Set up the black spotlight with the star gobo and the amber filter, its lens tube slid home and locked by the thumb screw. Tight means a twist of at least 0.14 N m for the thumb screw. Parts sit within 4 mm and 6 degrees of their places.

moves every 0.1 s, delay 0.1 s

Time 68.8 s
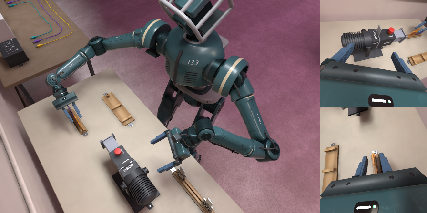C553 R397731405545568443422500438034e417687497 L495696340420557481477500597109e605701348

hold
hold
hold
hold
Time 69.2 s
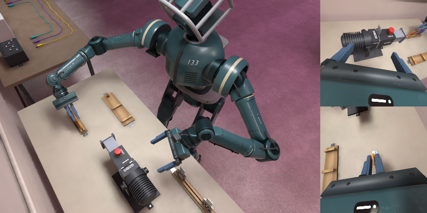C553 R397731405545568443421500438003e417687497 L495696340420557481477500597109e605701348

hold
hold
R500494500
R500488500
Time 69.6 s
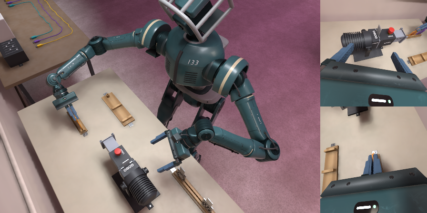C553 R397731405545568443421500438003e417686497 L495696340420558481477500597109e605701348

R502481498500502500500
R506478496500506500500
R510478494500511500500
R513479492499515500500
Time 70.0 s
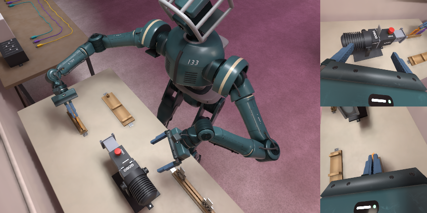C553 R400722404539569439416500446003e417683502 L495696340420557481477500597109e605701348

R516480491499518500500
R517481491500518499500
R516481491500518499500
R515481491500519500500
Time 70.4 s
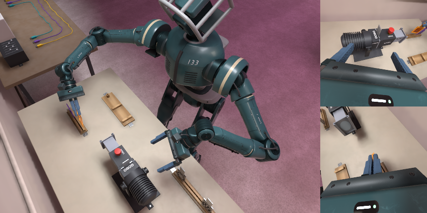C553 R406713399522568430404500470003e418679510 L495696340420557481477500597109e605701348

R516481492500519500500
R516480491500518499500
R515481492500518499500
R516482492500518499500
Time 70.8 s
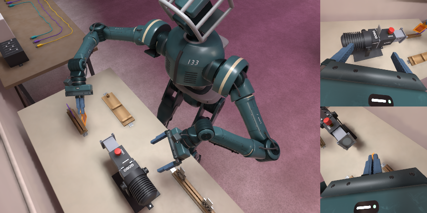C553 R413705396501568427400500498003e418675511 L495696340420558481477500597109e605701348

R516482492501519499500
R515481492501519500500
R515482492500519500500
R515484492500519500500e494494475
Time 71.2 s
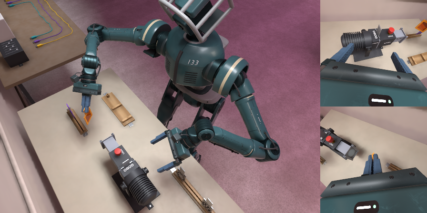C553 R420696392481569430403499525003e416674504 L495696340420558481477500597109e605701348

R514486492500519500500e495494469
R513488492500519499500
R513492492500519499500
R512495491500518500500
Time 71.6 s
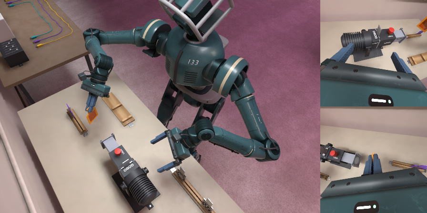C553 R426691389462569438414500552003e414672489 L495696340420557481477500597109e605701348

R511498490500518500500
R510500491500518500500
R510501492500517500500
R509501493500514500500
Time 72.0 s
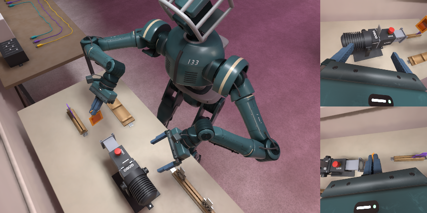C553 R431691385447568450431500572003e416671471 L495696340420558481477500597109e605701348

R506501495500510500500e506493478
R503501497500506500500e502491490
hold
hold
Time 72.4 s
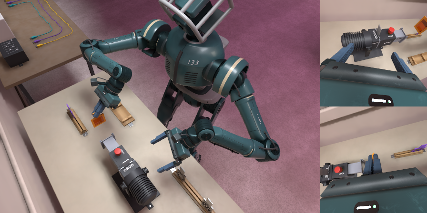C553 R432691383442568455439500579003e417669465 L495696340420558481477500597109e605701348

hold
hold
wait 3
R504500494
R509500486
